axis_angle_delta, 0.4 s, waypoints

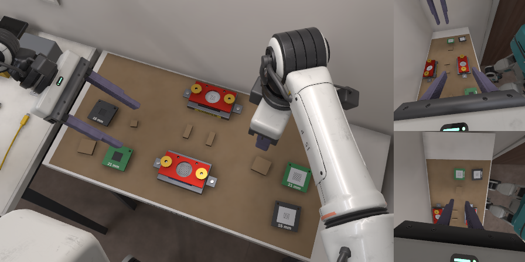R 530 -60 197, 0 0 -100, -100 -6 0, 35. L 421 204 164, 15 -73 -67, -98 -20 0, 80. Camera 252 -98 844, 31 22 -92, 51 -86 -4

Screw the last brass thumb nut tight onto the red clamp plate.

done
